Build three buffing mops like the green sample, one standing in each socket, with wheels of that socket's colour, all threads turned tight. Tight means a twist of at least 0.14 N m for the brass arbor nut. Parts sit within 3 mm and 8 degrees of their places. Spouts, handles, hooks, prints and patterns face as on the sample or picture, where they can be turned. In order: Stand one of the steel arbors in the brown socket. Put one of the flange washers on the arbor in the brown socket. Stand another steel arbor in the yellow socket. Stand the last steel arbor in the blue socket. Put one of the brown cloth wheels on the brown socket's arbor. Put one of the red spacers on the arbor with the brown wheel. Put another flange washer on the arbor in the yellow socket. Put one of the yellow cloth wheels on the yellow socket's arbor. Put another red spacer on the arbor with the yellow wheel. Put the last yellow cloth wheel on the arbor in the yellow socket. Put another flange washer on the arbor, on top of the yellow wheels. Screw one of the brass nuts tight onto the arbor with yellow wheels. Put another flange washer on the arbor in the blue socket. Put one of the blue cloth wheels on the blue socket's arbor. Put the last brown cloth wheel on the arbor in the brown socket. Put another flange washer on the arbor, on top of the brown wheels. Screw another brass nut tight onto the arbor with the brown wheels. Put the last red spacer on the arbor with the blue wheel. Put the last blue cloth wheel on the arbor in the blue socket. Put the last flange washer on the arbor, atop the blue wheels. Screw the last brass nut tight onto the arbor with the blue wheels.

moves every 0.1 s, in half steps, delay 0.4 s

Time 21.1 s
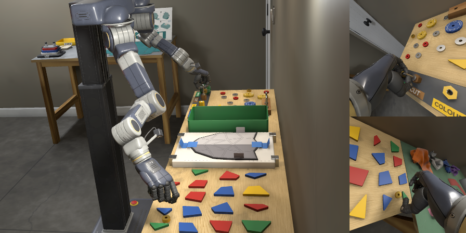C523 R478680516500600500573500432024t516520606i517574608m506544574r490540566l478539560e466637606 L522682775503600505420506441000t518464606i519445608m507456564r490458557l478459551e454616820

Lt499511500i498487500m500501505r500501504l500500503
Lt497515500i498482500m500500506l500501503
Lt499510500m500500506l500502506
Lt499506500m500500506r500500502
Lt500502499i499498500r500500502l500500503
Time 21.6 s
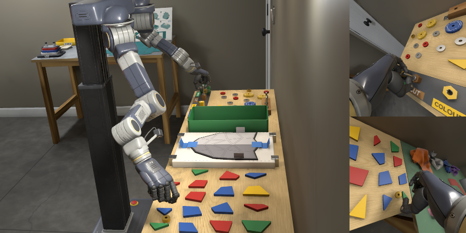C523 R478680516500600500573500432024t516520606i517574608m506544574r490540566l478539560e466637606 L522681775503600505420506441006t518469607i519441607m507456564r490459557l478459551e454616820

Lr500500502l501500502
L498496502r500500502
L498482502r500500502
L500464502r500500502l500500501
L515448505498508500500r500500502
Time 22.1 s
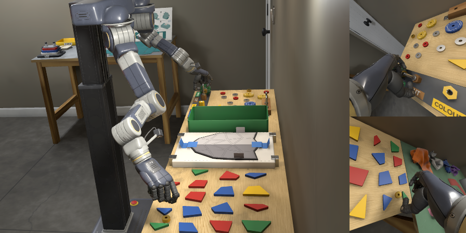C523 R478680516500600500573500432024t516520606i517574608m506544574r490540566l478539560e466637606 L522681775503600505420506441027t516482607i516424608m507456573r490460562l478460558e454616820

L536444508496518501500
L561470511494528501500e520454519
L578506516492534501500e527456515
L578538518490534500500e526470510
L568560516490534500500e527484503
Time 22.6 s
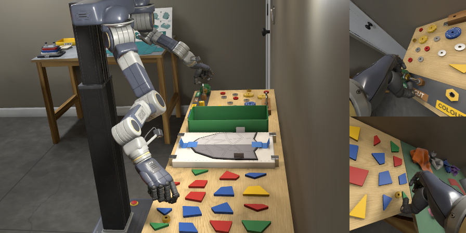C523 R478680516500600500573500432024t516520606i517574608m506544574r490540566l478539560e466637606 L525673776503600504417505444027t516482606i516424608m507456574r490460565l479461559e454613821

L551574513492536499500e530496497
L538580509492534499500e530502495
L524570508494524499500e525510493
L511554506498514498500e517514493
L502530502
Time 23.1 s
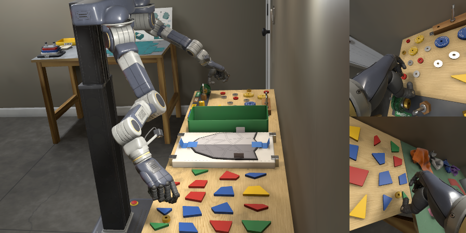C523 R478680516500600500573500432024t516520606i517574608m506544574r490540566l478539560e466637606 L544680779502600495404500473027t516482606i516424608m507456574r490460566l479461559e461603825

L498510500
hold
hold
L496508501t500496500i500503500
L496516501i500505499
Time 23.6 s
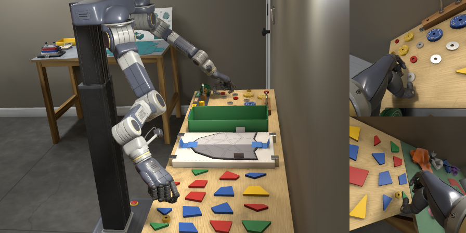C523 R478680516500600500573500432024t516520606i517574608m506544574r490540566l478539560e466637606 L550694780501600492401500488027t516482606i516424608m507456574r490460566l479461559e467605823

L496518501498500500500t500498500i500503500
L498516500t501496499i501505498r500500499l500500499
L498512500t501490498i501510497m500500497r500500497l500500497
L498508500t500501500i500501500m500500501r500500501l501500500
L498504502t500503501i499496502
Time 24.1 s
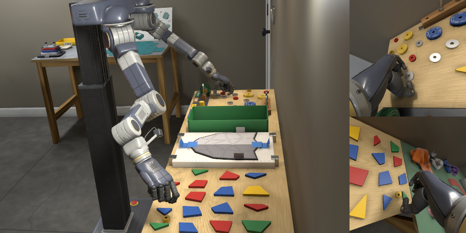C523 R478680516500600500573500432024t516520606i517574608m506544574r490540566l478539560e466637606 L549696780501600492401500488023t516479606i517428607m507456574r490460566l479461559e467607823

Lt500505501i499493502r500500502l500500502
Lt500502501i499496501
Li500499500
Lt501496500i501504500
Lt501495500i501505500
